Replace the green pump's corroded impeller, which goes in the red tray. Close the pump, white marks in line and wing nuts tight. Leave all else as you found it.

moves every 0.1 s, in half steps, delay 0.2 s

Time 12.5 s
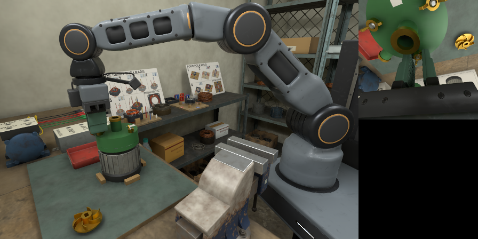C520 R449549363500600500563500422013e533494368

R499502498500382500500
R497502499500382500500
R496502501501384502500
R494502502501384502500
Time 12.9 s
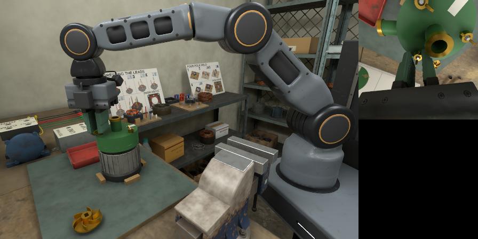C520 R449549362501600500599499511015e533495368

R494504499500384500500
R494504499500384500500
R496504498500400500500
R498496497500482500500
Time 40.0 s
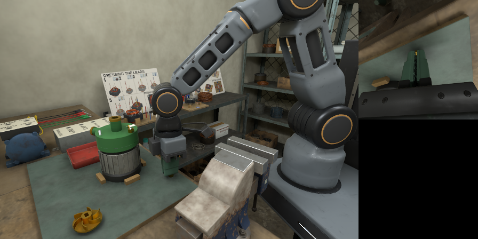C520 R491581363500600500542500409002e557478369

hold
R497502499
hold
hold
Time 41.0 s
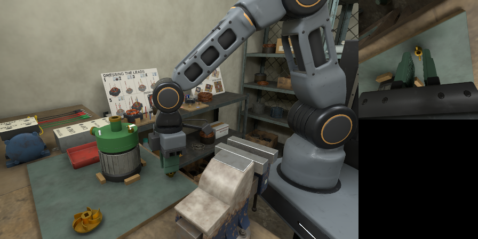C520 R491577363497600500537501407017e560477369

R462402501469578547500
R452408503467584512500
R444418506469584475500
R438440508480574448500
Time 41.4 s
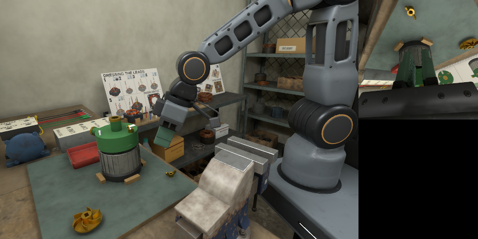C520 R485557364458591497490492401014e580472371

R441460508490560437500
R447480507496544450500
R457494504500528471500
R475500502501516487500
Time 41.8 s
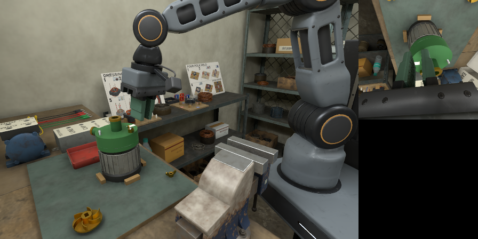C520 R473542366487599500435491424014e562476370

hold
hold
hold
R499502496
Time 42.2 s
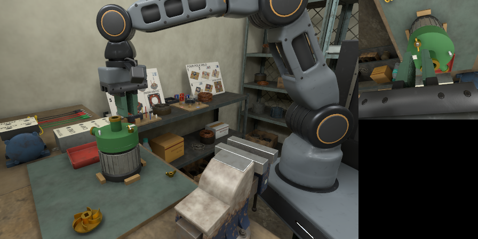C520 R467541367500600501424501435014e552481370

hold
R491506501499500498500
R488506503
hold
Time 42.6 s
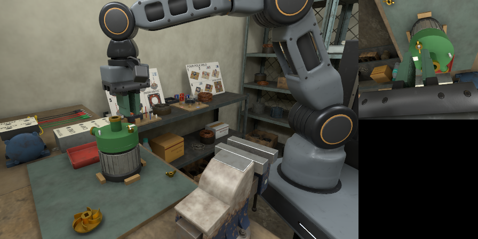C520 R468540366500600501425500434014e551481370

hold
hold
R501518494500502500500
R501536494
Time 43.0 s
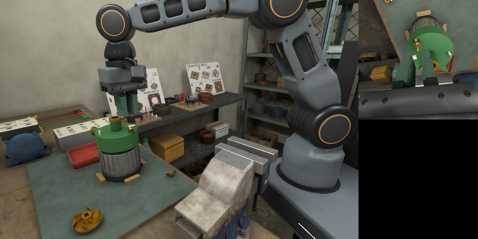C520 R466541367500600500424501434014e550481370

R501544494500502500500
R498542497500494500486
R494526499500454500500
R494510502500412500500
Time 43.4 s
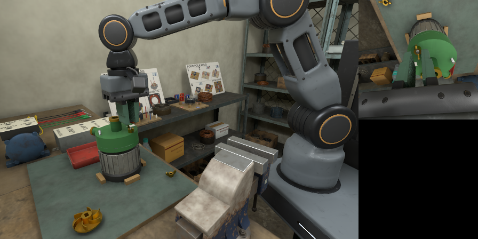C520 R467547366500600500424500435014e550482370

R497502499501392502500
R498500497501390502500
R499500498503390501500
R500500500502388499510
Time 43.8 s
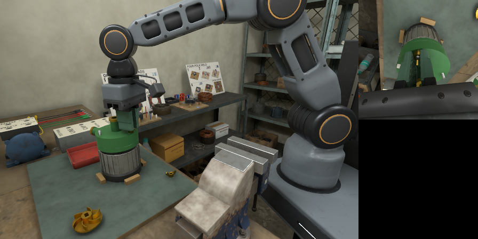C520 R466550367500600500470500405006e549482370

R498500501502388499500
R498500501502388499500
R498500504501388502500
R500502500500390500500
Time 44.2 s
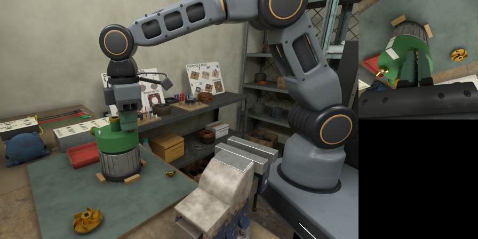C520 R467550366500600500551500414005e549482370

R499502498500388500500
R497502499501388502500
R497502499501388502500
R496502498502390499500
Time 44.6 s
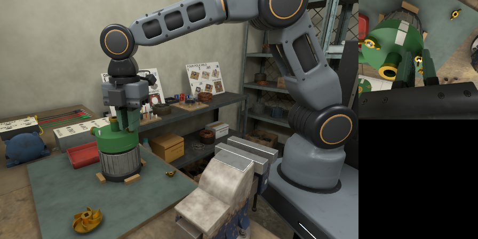C520 R467550366500600500598500482016e549482370

R495502496500388500500
R492502491500388500500
R496504491501386502500
R499500496500404500500
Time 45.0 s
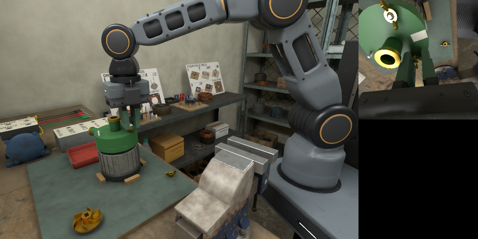C520 R467550367500600500572500569015e549482370

R499492498500484500500
R498488497500570500500
R499490498500610500500
R497496499500618500500
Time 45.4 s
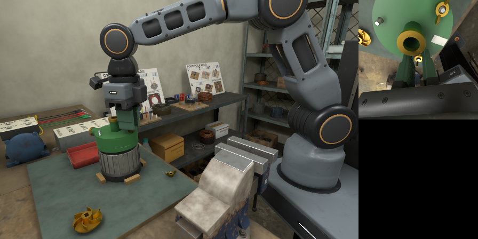C520 R467549366500600500535500594015e549482370

R497502499499616498500
R497504499499616498500
R499504498500616500500
R498502497502616499500
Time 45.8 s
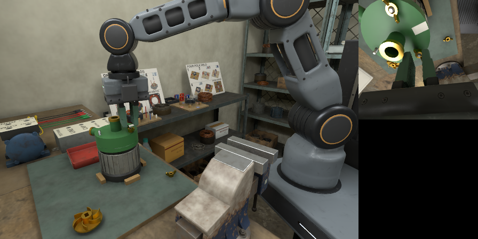C520 R467547366500600500594500535015e549482370

R498502497499616498500
R497502499499616498500
R497502499500616500500
R499502498500616500500
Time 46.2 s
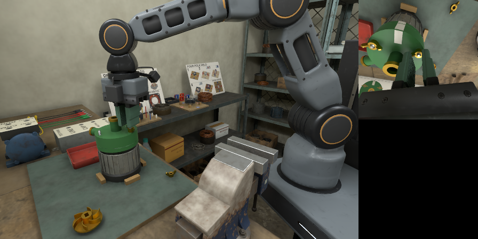C520 R467547366500600500586500449015e549482370

R499502498500616500500
R497502499499616498500
R496508498499616498500
R499512498500608500500
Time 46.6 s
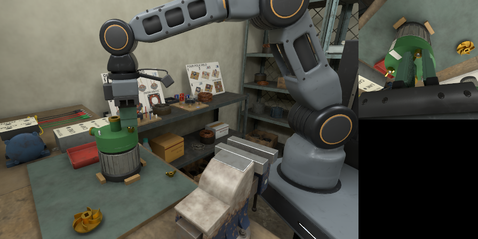C520 R467547367500600501504501400015e549482370

R499510498500568500500
hold
hold
R499502498500500500500
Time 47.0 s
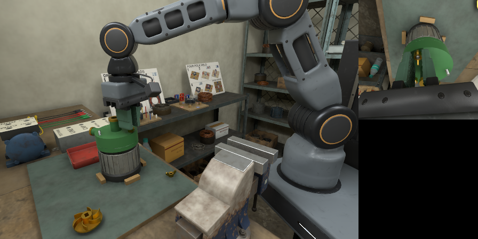C520 R467549367500600501445501416015e549482370

hold
R496502498500492500500
R496504498500450500500
R499506498502406499500
R499506498502388499500
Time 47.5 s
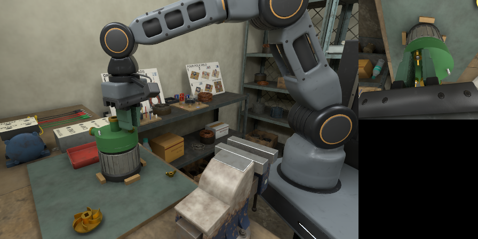C520 R467549367500600500446500416015e549482370

R498504497500384500500
R498504497500384500497
R499502498500384500496
R494502494498384501500
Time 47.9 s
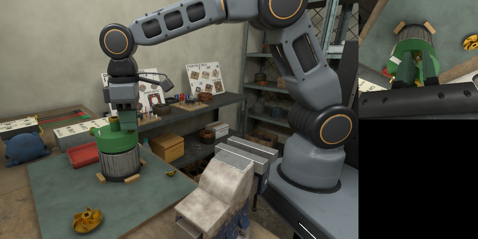C520 R467549367500600501532501405016e549482370

R492502491501382502503
R496502498501384502500
R497502499501384502500
R496502501500384500500
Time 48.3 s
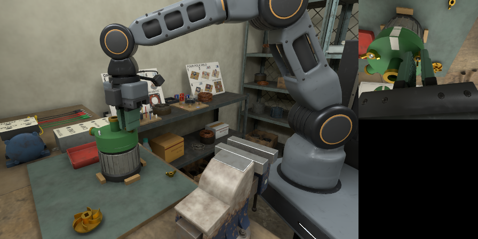C520 R467550366500600500589500455012e549482370

R497502499500384500500
R497502499501384502500
R494502494501382502500
R496504498502384499500
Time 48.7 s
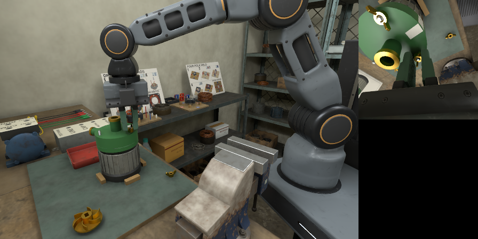C520 R467549367501600500592499540014e549482370

R497502499500400500500
R496494498500482500500
R498486497500570500500
R499490498500610500500
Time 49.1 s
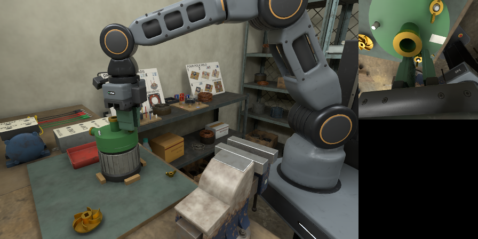C520 R467549367500600500530500595015e549482370

R499498498500616500500
R497502499500616500500
R499502498500616500500
R499502498499616498500
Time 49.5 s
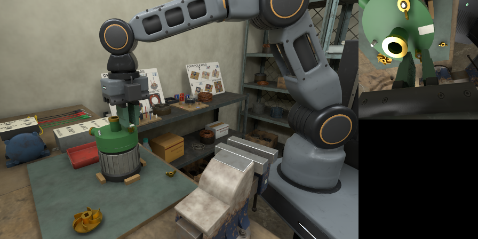C520 R467547366500600500584500554015e549482370

R499502498499616498500
R497502499500616500500
R497502499500616500500
R498502497499616498500
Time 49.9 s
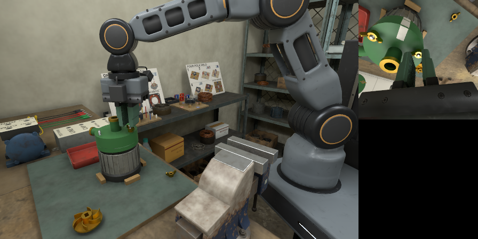C520 R467547367500600500591500459015e550482370

R498502497499616498500
R497502499500616500500
R497504499500616500500
R499508498499616498500
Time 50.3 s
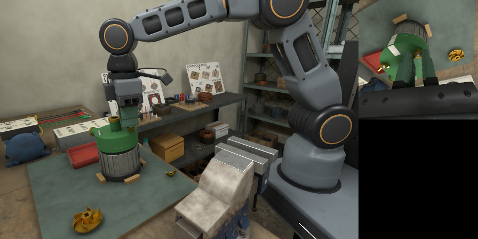C520 R467547366500600500536500407015e549482370

R499512498499600498500
R497512499500518500500
R497510499500430500500
R496506498500390500500
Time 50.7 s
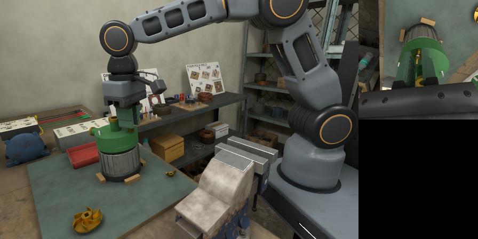C520 R467548366500600500455500411015e549482370

R498504497501384502500
R499502498501384502500
R499502498502384499500
R494502494500384500500
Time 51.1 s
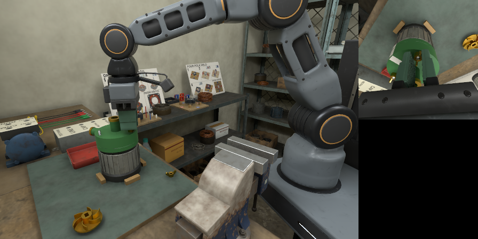C520 R467549367500600500532500405016e549482370

R491502489500382500500
R496502498501382502500
R497502499501382502500
R497502499500384500500
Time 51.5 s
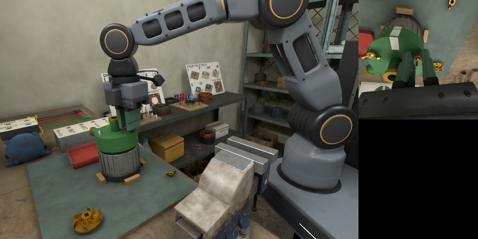C520 R467549366501600500589500454015e549482370

R496502501500384500500
R496502501501384502500
R492502496501384502500
R495502496500386500500
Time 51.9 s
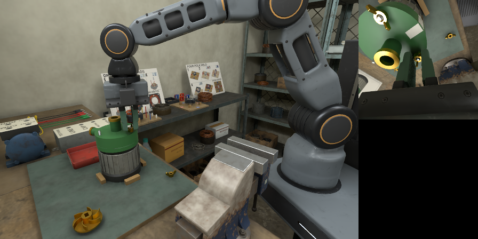C520 R467549367501600500591499541014e549482370

R499502498500392500500
R499502498500432500500
R498502497500476500500
hold
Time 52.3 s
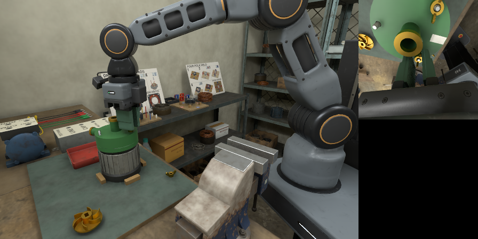C520 R467549367500600500529500596015e549482370

hold
R499494498500550500500
R499486498500598500500
R499490498500614500500
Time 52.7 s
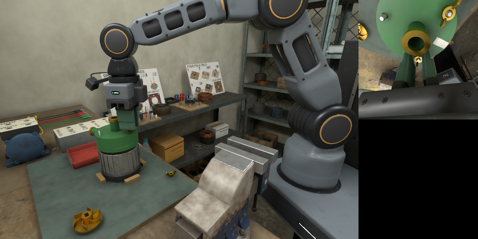C520 R467549367500600500524500597015e549482370

R497498499499616498500
R496502498499616498500
R499502498500616500500
R499502498500616500500
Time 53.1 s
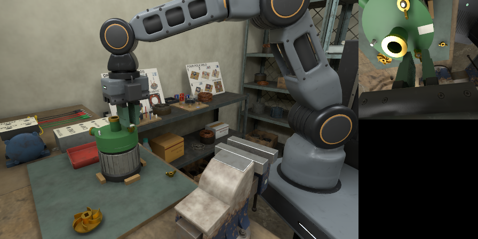C520 R467547366500600500584500554015e550482370

R499502498499616498500
R496502498499616498500
R497502499502616499500
R499502498502614499500
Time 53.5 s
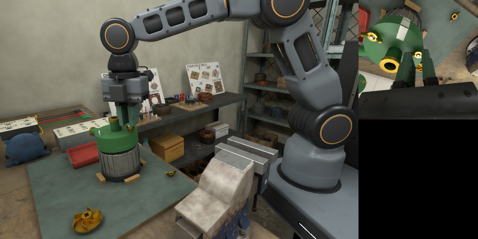C520 R467547366500600500595500469015e550482370

R499502498500616500500
R497502499500616500500
R497504499499616498500
R498508497499616498500
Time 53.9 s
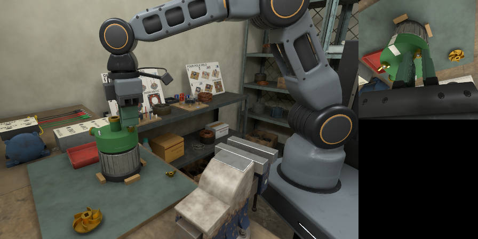C520 R467547366500600501537501407015e550482370

R499512498500600500500
R499512498500518500500
R497510499500432500500
R496506498500392500500
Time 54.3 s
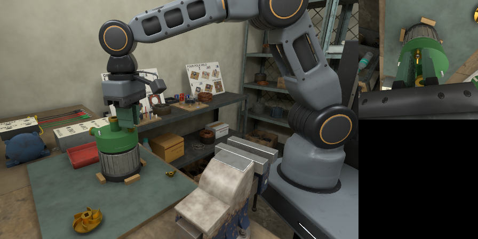C520 R467548366501600501455501411015e549482370

R496504498500382500500
R499502498500382500500
R499502498500384500500
R494502494499384503500
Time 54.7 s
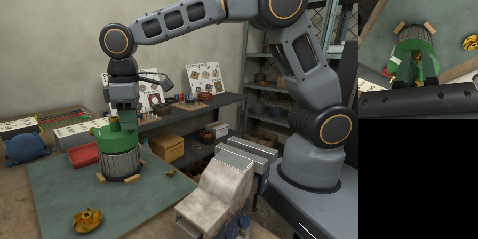C520 R467549367501600501532500405016e549482370

R491502494501384502500
R497502499500382500500
R497502499500384500500
R497502499501384502500
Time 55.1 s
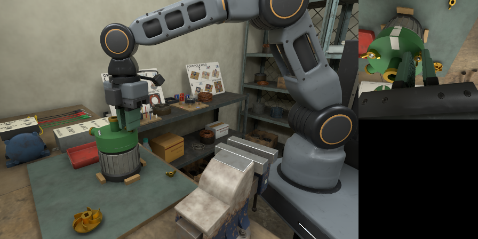C520 R467549366500600500589500455015e549482370

R497502499501384502500
R496502498500384500500
R496502498500384500500
R496502498500382500500
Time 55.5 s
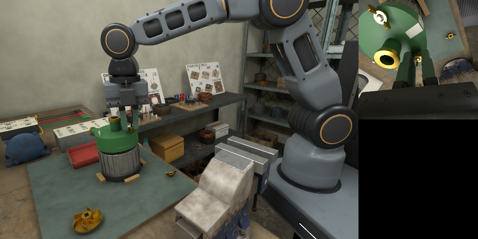C520 R467549367500600500591500540015e549482370

R496500498501400502500
R496494498500482500500
R499486498500570500500
R499490498500610500500
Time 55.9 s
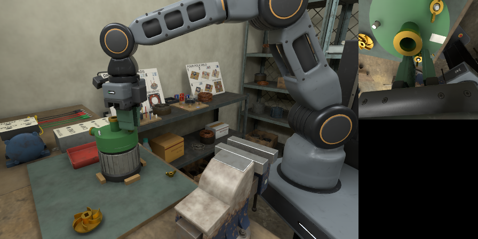C520 R467549367500600500531500595015e549482370

R499498498500616500500
R497502499499616498500
R499502498499616498500
R499502498500616500500
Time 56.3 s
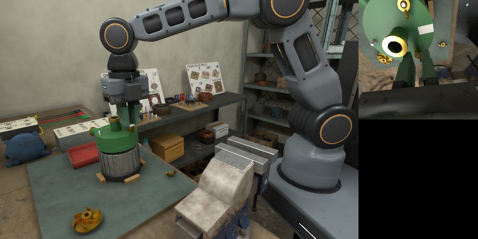C520 R467547366500600500584500554015e550482370

R498502497500616500500
R496504498499616498500
R497504499499616498500
R497502499502616499500
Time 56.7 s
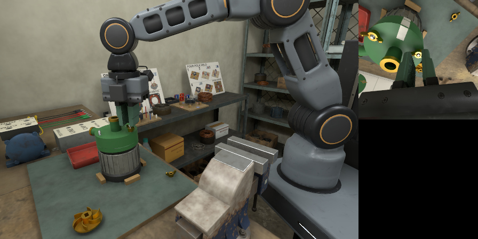C520 R467547366500600500595501469015e550482370

R499500498502616499500
R499502498500614500500
R499504498500614500500
R497508499500616500500
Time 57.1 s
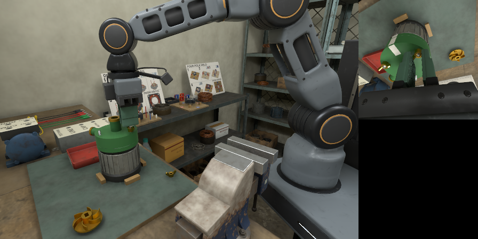C520 R467547366500600501536501407015e549482370

R496512498500610500500
R499510498500568500500
R499504498498522501500
hold
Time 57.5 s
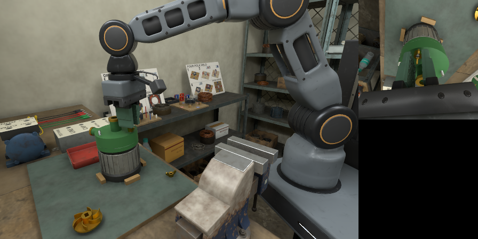C520 R467548366500600501453501412015e549482370

R497502499500500500500
hold
R498502497500492500500
R498504497500450500500
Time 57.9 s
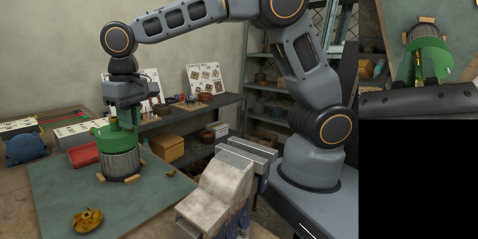C520 R467549367500600501444501417015e549482370

R499506498500406500500
R497506499502388499500
R496504498502384499500
R496502498500384500500
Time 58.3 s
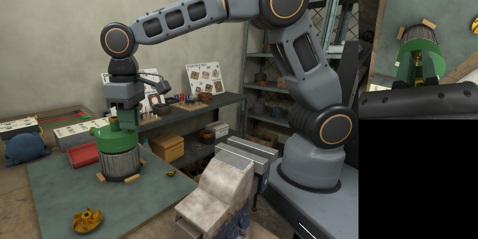C520 R467549367500600500489500401015e549482370

R499502498500384500500
R499502498500384500500
R497502499500384500500
R497502499500386500500
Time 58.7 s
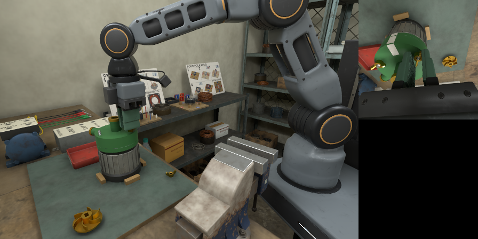C520 R467549366500600501570500428015e549482370

R497502499501384502500
R497502499501382502500
R497502499500382500500
R496502498500384500500
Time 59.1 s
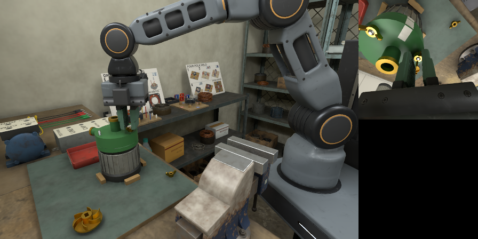C520 R467549366500600500598500519015e549482370

R496502498501384502500
R496502498501384502500
R498500497500400500500
R498494497500482500500
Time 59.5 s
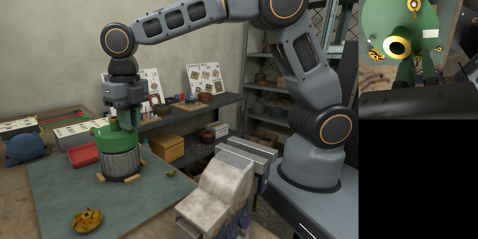C520 R467549367500600500557500582015e549482370

R498486497500568500500
R499490498500608500500
R499498498500616500500
R499502498499616498500
